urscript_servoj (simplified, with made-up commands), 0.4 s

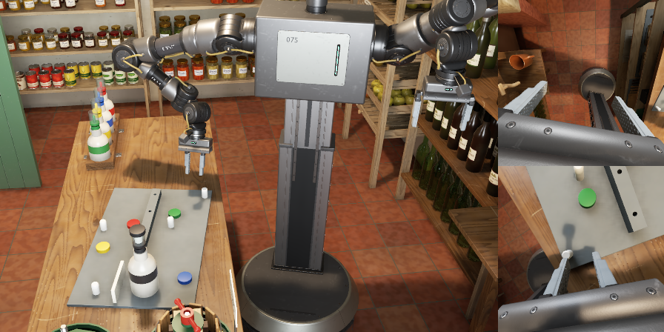R joints -31 76 -55 142 30 -58 58, 176 -379 108, 32 -1 -95, -4 -100 0, 39. L joints -31 137 47 119 -72 36 156, 430 343 504, 0 0 -100, 0 -100 0, 110. Torso joints 887. Base. Camera 1719 36 1187, -82 -12 -55, -15 99 1
right: servoj([-0.5378, 1.3297, -0.9630, 2.4697, 0.5287, -1.0061, 1.0154])
right: rq_move(165)
left: servoj([-0.5359, 2.3952, 0.8167, 2.0851, -1.2636, 0.6269, 2.7250])
left: rq_move(0)
set_torso([0.887])
set_base([0.000, 0.000, 0.0000])

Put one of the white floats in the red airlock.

right: servoj([-0.5266, 1.1221, -0.9016, 2.4439, 0.5752, -1.1030, 0.7851])
left: servoj([-0.5362, 2.3956, 0.8172, 2.0858, -1.2632, 0.6265, 2.7263])
